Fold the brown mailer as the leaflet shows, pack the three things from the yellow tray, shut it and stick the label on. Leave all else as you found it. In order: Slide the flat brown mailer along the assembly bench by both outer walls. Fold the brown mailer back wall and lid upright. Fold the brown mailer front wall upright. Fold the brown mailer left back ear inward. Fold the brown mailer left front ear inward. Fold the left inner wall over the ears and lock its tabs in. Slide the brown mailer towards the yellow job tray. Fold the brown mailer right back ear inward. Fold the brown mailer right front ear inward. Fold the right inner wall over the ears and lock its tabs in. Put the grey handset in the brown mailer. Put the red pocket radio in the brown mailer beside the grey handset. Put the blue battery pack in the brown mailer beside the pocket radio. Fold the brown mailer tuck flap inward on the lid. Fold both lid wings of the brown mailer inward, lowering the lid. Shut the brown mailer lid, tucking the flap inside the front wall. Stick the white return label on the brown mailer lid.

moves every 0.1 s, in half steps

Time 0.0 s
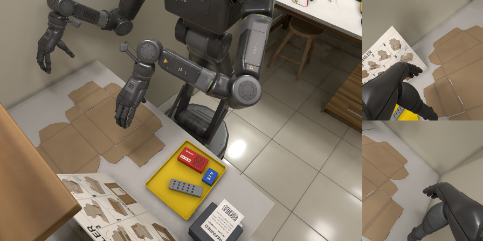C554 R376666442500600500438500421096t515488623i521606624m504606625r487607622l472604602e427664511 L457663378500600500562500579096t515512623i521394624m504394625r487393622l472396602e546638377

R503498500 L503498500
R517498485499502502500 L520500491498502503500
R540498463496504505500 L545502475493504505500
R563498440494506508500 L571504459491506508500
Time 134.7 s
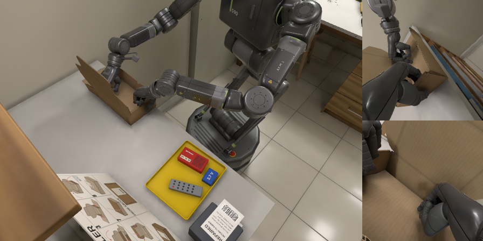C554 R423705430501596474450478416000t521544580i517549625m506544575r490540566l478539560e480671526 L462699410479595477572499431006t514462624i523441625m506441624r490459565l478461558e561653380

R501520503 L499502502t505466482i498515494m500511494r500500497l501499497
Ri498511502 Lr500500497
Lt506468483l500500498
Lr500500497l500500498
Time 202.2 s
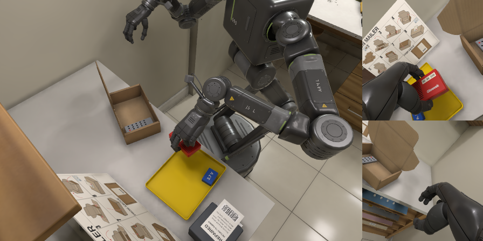C554 R450664480484598486423479440041t515519624i524575625m506575625r490540566l479539559e505678547 L502675357500600500578500563053t515486625i524419626m506419625r490457555l478458550e590629332

L464494518500540500500e488496499
L464494518500540502500e490498499
L466496518500538502500e486500500
L466496518500538500500
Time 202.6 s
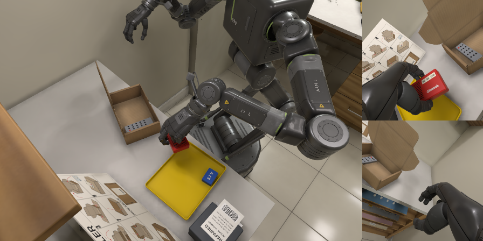C554 R450664480484598486423479440041t515519624i524575625m506575625r490540566l479539559e505678547 L494674360500600500592500538053t515486624i524419626m506418625r490457555l478458550e587629332

L466494518500540500500
L466494518500540500500
L466494516500538502500
L464494516500538502500
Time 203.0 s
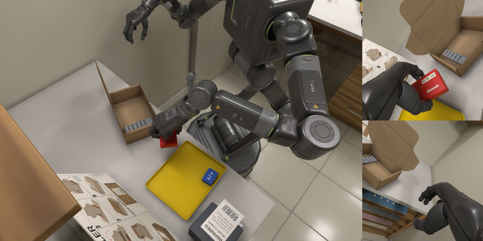C554 R450664480484598486423479440041t515519624i524575625m506575625r490540566l479539559e505678547 L487674364500600500599500510053t515486624i524419626m506418625r490457555l478458550e582631333

L466494516500538500500
L466494518500540500500
L466496520500540500500
L463496524500538502500
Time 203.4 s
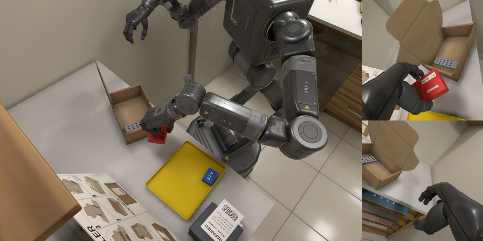C554 R450664480484598486423479440041t515519624i524575625m506575625r490540566l479539559e505678547 L480673367500600500599500486053t515486624i524419626m506418625r490457555l478458550e575632334

L463496530500538502500
L462498538500540500500
L459500548500540500500
L456500558500538502500e433506523
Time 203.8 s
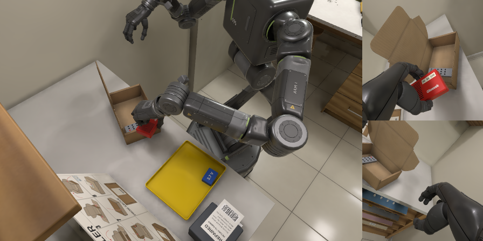C554 R450664480484598486423479440041t515519624i524575625m506575625r490540566l479539559e505678547 L471674375500600500589500455053t515486624i524419626m506418625r490457555l478458550e564635337

L455502564500538502500
L457502566500540500500
L457504568500540500500
L455502568500538502500
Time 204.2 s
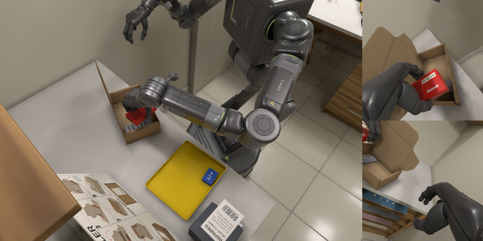C554 R449665481484598486423479440041t515519624i524575625m506575625r490540566l479539559e506678547 L461675388500600500573500432053t515486624i524419626m506418625r490457555l478458550e549637344

L455504568500538502500
L457506568500538500500
L459522562500536500500
L464542554498532502500
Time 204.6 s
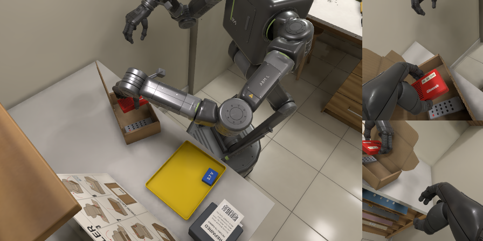C554 R449665481484598486423479440041t515519624i524575625m506575625r490540566l479539559e506678547 L452677402500600500552500415053t515486624i524419626m506418625r490457555l478458550e534639355

L478566534498520502500
L493580513500508500500e489530525
L502586500
L504578496
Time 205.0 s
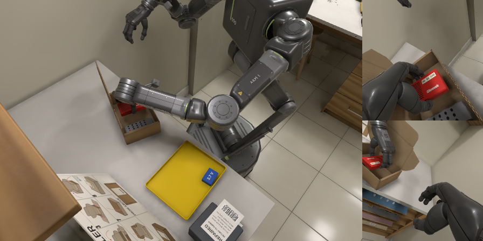C554 R449665481484598486423479440041t515519624i524575625m506575625r490540566l479539559e506678547 L449693407500600500544500410053t515486624i524419626m506418625r490457555l478458550e530645362

L502560498
L502538500500500502500
L502518500
L502504500
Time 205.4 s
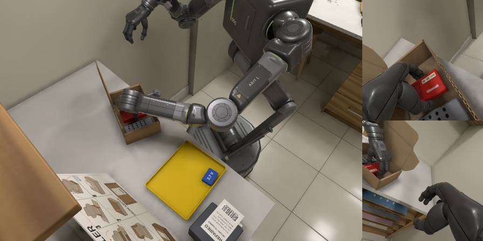C554 R449665481484598486423479440041t515519624i524575625m506575625r490540566l479539559e506678547 L449703407500600500544500410053t515486624i524419626m506418625r490457555l478458550e531649364

hold
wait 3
L504496498
hold
hold
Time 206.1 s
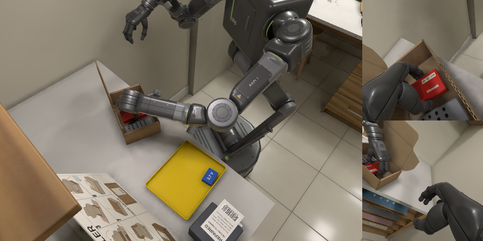C554 R449665481484598486423479440041t515519624i524575625m506575625r490540566l479539559e506678547 L449703407500600500544500410053t515486624i524419626m506418625r490457555l478458550e531649364

hold
L502498500t501488499i500506500m500506499
L502500500t501500500i500501500m500501500
Lt500501500i500499500m500499500
Lt500501500i500498500m500498500
Lt500501500i500498500m500498500
Lt500502500i500497500m500497500
Lt500508500i500493500m500493500r500502504l500501503
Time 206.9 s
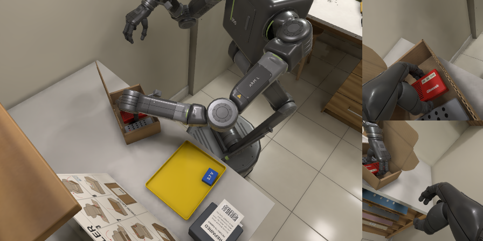C554 R449665481484598486423479440041t515519624i524575625m506575625r490540566l479539559e506678547 L449704407500600500544500410058t515489624i524416626m506416626r490457555l478458550e531650364

Lt500507500i500495500m500495500
Lt500505500r500502507l501502506
Lr500500504l500501503
L502496498r500500504
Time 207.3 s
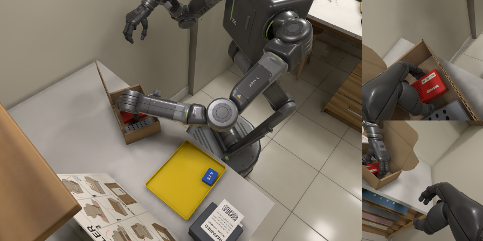C554 R449665481484598486423479440041t515519624i524575625m506575625r490540566l479539559e506678547 L449704407500600500544500410070t515496625i524411626m506411626r490459562l478460556e531650364

L502494498r500500502l500500502
L502478498r500500502
L502452500r500500502
L502422500l501500502
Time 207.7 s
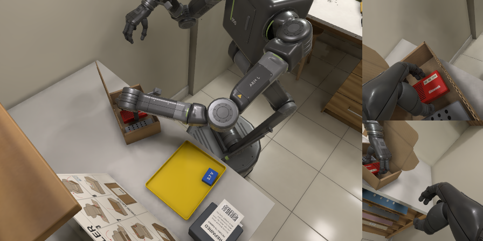C554 R449665481484598486423479440041t515519624i524575625m506575625r490540566l479539559e506678547 L449699406500600500544500410070t515496624i524411626m506411626r490459564l478460558e531648363

L502398500r500501501e492452479
L511396489500492500500r500501501
L523412470500480498500
L535438453500470500500
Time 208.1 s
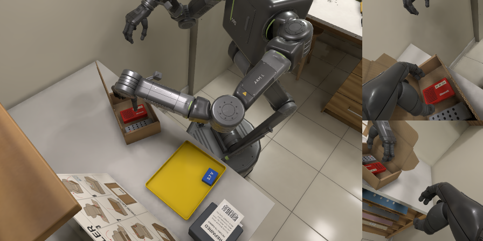C554 R449665481484598486423479440041t515519624i524575625m506575625r490540566l479539559e505679547 L451680404500600500550500413070t515496624i524411626m506411626r490460566l479460559e533639356

L542468442500464500500
L545486438500460500500
L545492438502460500500
L545492440502460500500
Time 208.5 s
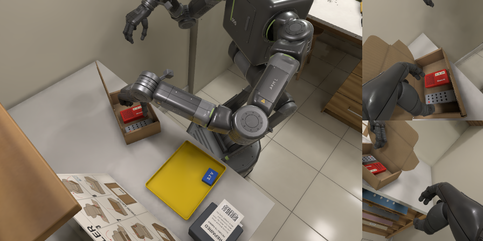C554 R450665481484598486423479440041t515519624i524575625m506575625r490540566l479539559e505679547 L460675392499600500571500430070t515496624i524411626m506411626r490460566l479460559e547638345

L545492440500458498500
L545492440500458498500e568482465
L545492438500460500500
L547492441500460500500
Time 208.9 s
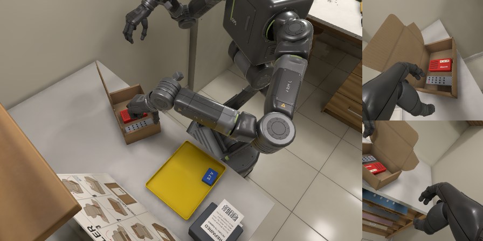C554 R449664481484598486423479440041t515519624i524575625m506575625r490540566l479539559e505678547 L469674379500600500589500454070t515496624i524411626m506411626r490460566l479460559e561635338

L546494447500460500500
L548494451500460500500
L551498455500460500500
L555498460498458500500
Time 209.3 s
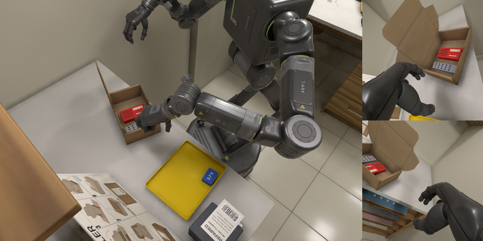C554 R450664481484598486423479440041t515519624i524575625m506575625r490540566l479539559e505678547 L478673368499600500598501482070t515496624i524411626m506411626r490460566l479460559e575632334

L556500462500458498500
L556502464500460498500
L556502466500460500500
L556502466500460500500
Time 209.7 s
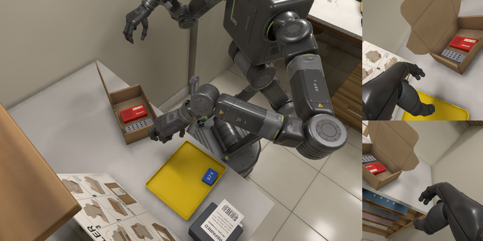C554 R450664480484598486423479440041t515519624i524575625m506575625r490540566l479539559e505678547 L490674360499600500599501511070t515496624i524411626m506411626r490460566l479460559e587628332

L556502466500458498500
L556502466500458498500
L554502466500460500500
L554502464500460500500
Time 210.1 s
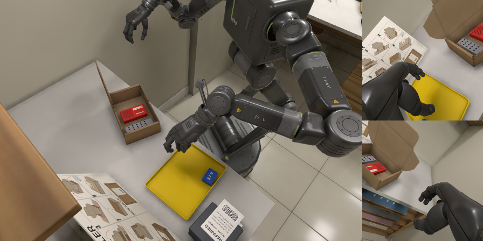C554 R450664480484598486423479440041t515519624i524575625m506575625r490540566l479539559e505678547 L502675352499600500592500540070t515496624i524411626m506411626r490460566l479460559e598624332

L556502466500460500500
L556502466500460500500
L556504466498460498500
L556506466500458498500
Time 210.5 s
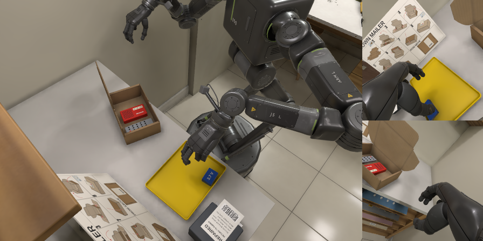C554 R450664480484598486423479440041t515519624i524575625m506575625r490540566l479539559e505678547 L514675344499600500576501565070t515496624i524411626m506411626r490460566l479460559e607619334

L554512466500460498500
L550536467500464498500
L539570476500470500500
L526586485500480500500
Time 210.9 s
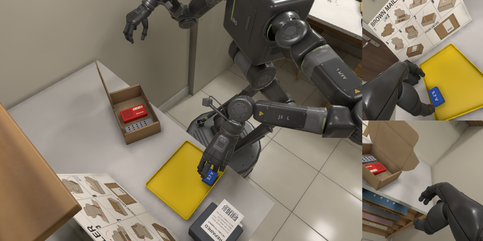C554 R450664481484598486423479440041t515519624i524575625m506575625r490540566l479539559e505678547 L524683338500600500556500583070t515496624i524411626m506411626r490460566l479460559e612616335

L511582493
L502556498
L498526502
hold
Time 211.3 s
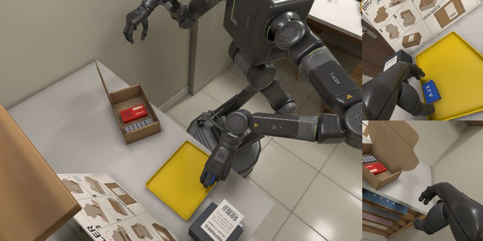C554 R450664480484598486423479440041t515519624i524575625m506575625r490540566l479539559e505678547 L525696337500600500553500585070t515496624i524411626m506411626r490460566l479460559e609619334

hold
L500498502
L500502502i500499500
L500512502t500492500i500502500m500504499r500500499
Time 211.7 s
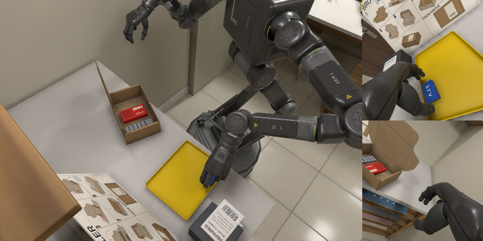C554 R450664480484598486423479440041t515519624i524575625m506575625r490540566l479539559e505678547 L526696337500600500553500585070t515496625i524411626m506411625r490460566l479460559e609619334

L500518502t500498500i500501500m500502500r499500500
L498518502498502500500t500495500i500502500m500503500r500500499
L500516502t500502500m500500501r500500501
L500518502500502500500
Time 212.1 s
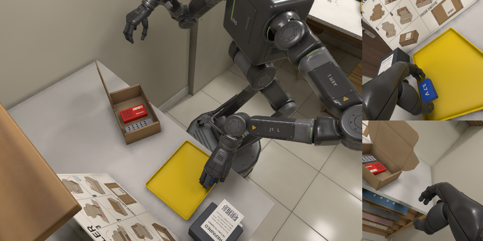C554 R450664480484598486423479440041t515519624i524575625m506575625r490540566l479539559e505678547 L526701337500600500554500584064t515492625i524412626m506414626r490460566l479460559e608621334

L500518502m500499500
L500514502500502500500
L500508500
hold
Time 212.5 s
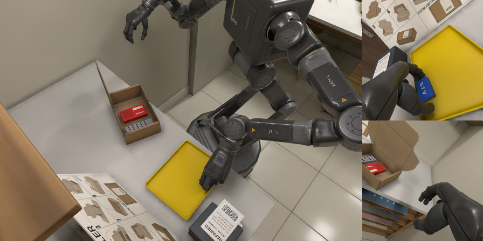C554 R450664480484598486423479440041t515519624i524575625m506575625r490540566l479539559e505678547 L526703337500600500555500584066t515493625i524413626m506413625r490460566l479460559e608622334

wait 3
L498498502
L496498504
hold
hold
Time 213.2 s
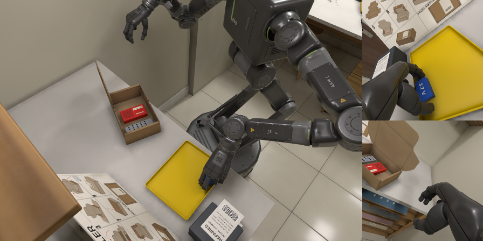C554 R450664480484598486423479440041t515519624i524575625m506575625r490540566l479539559e505678547 L525703337500600500555500584066t515493625i524413626m506413625r490460566l479460559e607623334

hold
Lt500495500i500504500m500506500
Lt500490500i500510500m500511500
Lt500489500i500511500m500511500
Lt500496500i500501500m500502500r500500499
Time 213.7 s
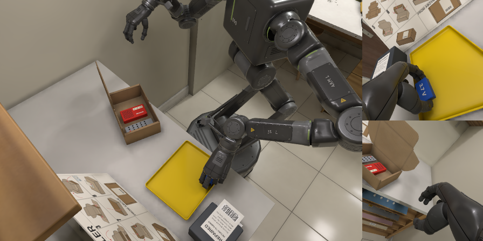C554 R450664480484598486423479440041t515519624i524575625m506575625r490540566l479539559e505678547 L525703337500600500555500584051t515487625i524421626m506421626r490460566l479460559e607623334

Lt501485498i499505499m500506498r500500497l500500499
Lt502471493i499511498m500513496l500500497
Lt503464490i498517497m500518494r500500497
Lt502466491r500500497
Lt502466490i498519496m499520494r500500497l501499498
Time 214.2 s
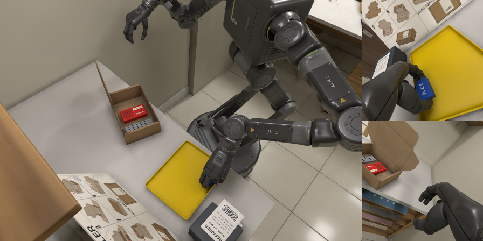C554 R450664480484598486423479440041t515519624i524575625m506575625r490540566l479539559e505678547 L525703337500600500555500584048t516484624i523420625m506421625r490460563l479460556e607623334

Lt501469492i499518497m499519495r500500497l501499498
Lt501472493i499515497m499516496r500500497l501499498
Lt501475495i500513499m500514497l500500498
L500492502t501479496i500511499m500512498r500499497l500500498
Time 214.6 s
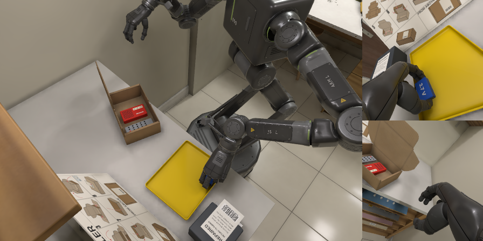C554 R450664480484598486423479440041t515519624i524575625m506575625r490540566l479539559e505678547 L525703337500600500555500584048t515484625i524421625m506421625r490460559l479459554e607623334

L500484502t501481497i500509499m500511498l500500498
L500470502t500483497m500510498l500499498
L498454502t500484498i499508499r500499499
L498440502t501483497
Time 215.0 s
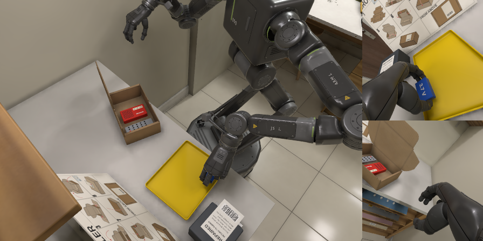C554 R450664480484598486423479440041t515519624i524575625m506575625r490540566l479539559e505678547 L525696337500600500555500584049t515485625i524421625m507421626r490459557l478459551e609620334

L498432500t501480496i499509499m499511497r499499499
L500446502t501478496i499510499m499512497r499499499
L500472502t502476496m500513497
Lt502475495i499511498r500499499
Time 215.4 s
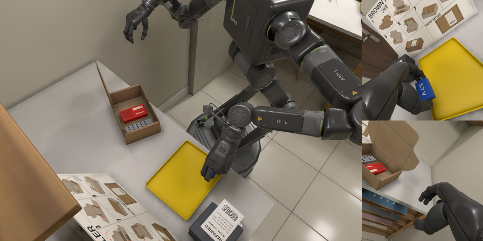C554 R450664481484598486423479440041t515519624i524575625m506575625r490540566l479539559e505678547 L525688337500600500555500584049t515485624i524421626m506422625r490458556l478458551e611617335

hold
hold
hold
L491464505500502500500
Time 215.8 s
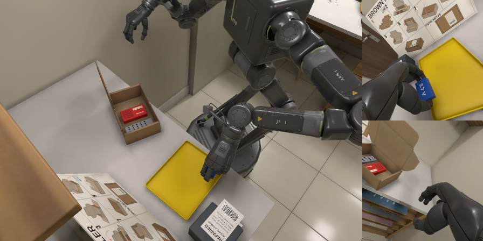C554 R450664480484598486423479440041t515519624i524575625m506575625r490540566l479539559e505678547 L525688337500600500555500584049t515485624i524422625m507422625r490457556l478458551e611617335

L480432514500504500500
L452430531500510500500t502476496m499513497
L426452548500514500500e427542484
L409474559500518500500
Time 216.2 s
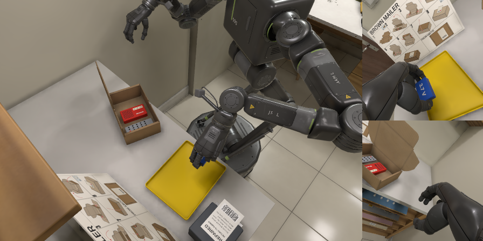C554 R450664481484598486423479440041t515519624i524575625m506575625r490540566l479539559e505678547 L514675345499600500561500579049t515485625i524422625m506422625r490457556l478458551e605620333

L403486562500518500500
L403494564500518498500t502477496i499510499m500512497
L403492564500520500500
L403492564500520502500
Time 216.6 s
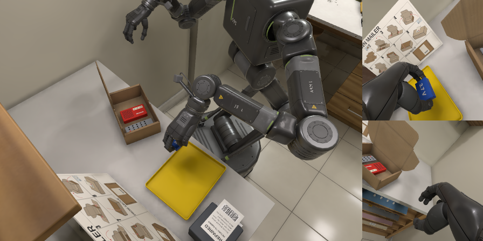C554 R450664480484598486423479440041t515519624i524575625m506575625r490540566l479539559e505678547 L496674356500600500570500571049t515485625i524421625m506422625r490457556l478458551e582631333

L405492564500518502500
L408494569500518500500
L414496573500518500500e400516534
L423500582498516502500e403514540
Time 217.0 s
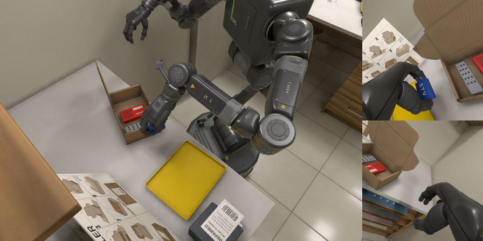C554 R450665481484598486423479440041t515519624i524575625m506575625r490540566l479539559e505678547 L475673372501600500580499560049t516485625i524421625m506422625r490457556l478458551e560637339

L430500589498512502500e409512545
L438502594500512502500t501478496
L439502598500512502500
L443504599500510500500
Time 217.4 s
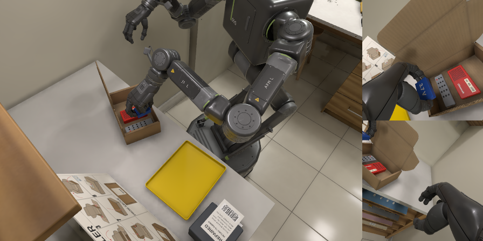C554 R449665481484598486423479440041t515519624i524575625m506575625r490540566l479539559e505678547 L461675392500600499585500553049t515485625i524421625m506422625r490457556l478458551e542639349

L443504599500510500500
L443504599502510502500e430500567
L445508597502510502500
L448520589500510502500
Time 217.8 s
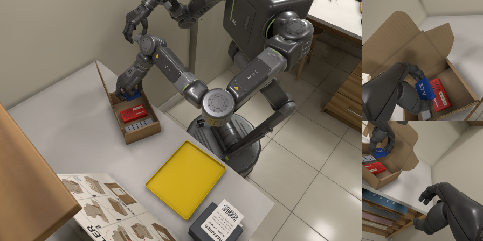C554 R449665481484598486423479440041t515519624i524575625m506575625r490540566l479539559e505678547 L449677412500600500588500547049t515485625i524421625m506422625r490457556l478458551e526640364

L458538576500508500500
L473562549
L490582519500502502500
L502590500e513538507
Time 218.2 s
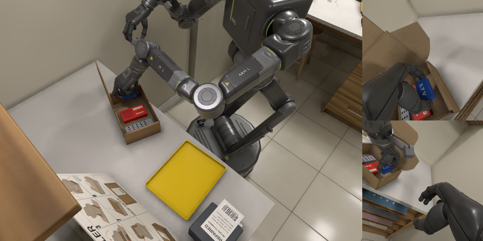C554 R449665481484598486423479440041t515519624i524575625m506575625r490540566l479539559e505678547 L444691421500600499590500544049t515485625i524421625m506422625r490457556l478458551e521646375

L504582496e513532505
L502562496
L502544500
L502520500
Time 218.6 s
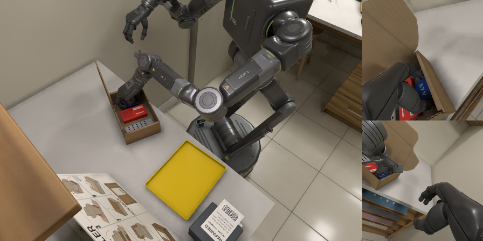C554 R449665481484598486423479440041t515519624i524575625m506575625r490540566l479539559e505678547 L444703421500600499590500544049t515485625i524421625m506422625r490457556l478458551e524652376

hold
hold
hold
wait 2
L504498496
